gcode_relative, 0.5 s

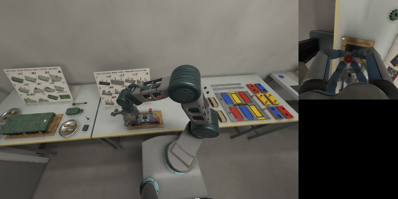R 307 255 96, 0 0 -100, 82 -57 0, 32, tips 0 -25 157, 25 0 157, 0 26 157, -26 0 157. Base. Camera 12 158 754, 58 -4 -82, -7 -100 0

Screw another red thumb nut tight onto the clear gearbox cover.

G91 G1 X0.5 Y0.2 Z-0.1 A0.3 B-0.1 C64.2 S31.7
